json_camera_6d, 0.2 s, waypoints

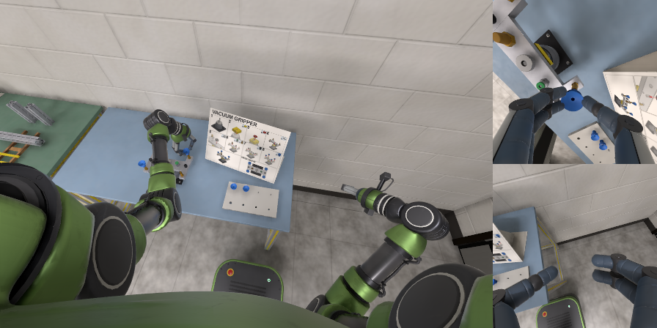R 397 95 688, 23 -6 97, 93 32 -20, 44, tips 0 -31 129, 12 30 131, -12 30 131. L -293 -70 968, -3 57 82, 78 -50 38, 23, tips 0 19 144, 12 -20 146, -12 -22 146. Base. Camera 969, 0 -52 -85
{"right": {"position": [0.397, 0.095, 0.688], "rotation": [0.293, -0.947, -0.133, 0.928, 0.315, -0.200], "gripper": 0.044, "thumb": [0.000, -0.031, 0.129], "index": [0.012, 0.030, 0.131], "middle": [-0.012, 0.030, 0.131]}, "left": {"position": [-0.293, -0.070, 0.968], "rotation": [-0.628, -0.648, 0.430, 0.778, -0.504, 0.376], "gripper": 0.023, "thumb": [0.000, 0.019, 0.144], "index": [0.012, -0.020, 0.146], "middle": [-0.012, -0.022, 0.146]}, "base": [0.000, 0.000, 0.000]}

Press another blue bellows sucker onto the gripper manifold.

{"right": {"position": [0.397, 0.096, 0.688], "rotation": [0.293, -0.947, -0.133, 0.928, 0.316, -0.200], "gripper": 0.044, "thumb": [0.000, -0.031, 0.129], "index": [0.012, 0.030, 0.131], "middle": [-0.012, 0.030, 0.131]}, "left": {"position": [-0.293, -0.068, 0.972], "rotation": [-0.628, -0.648, 0.431, 0.778, -0.504, 0.375], "gripper": 0.008, "thumb": [0.000, -0.005, 0.133], "index": [0.012, 0.003, 0.137], "middle": [-0.012, 0.002, 0.136]}, "base": [0.000, 0.000, 0.000]}
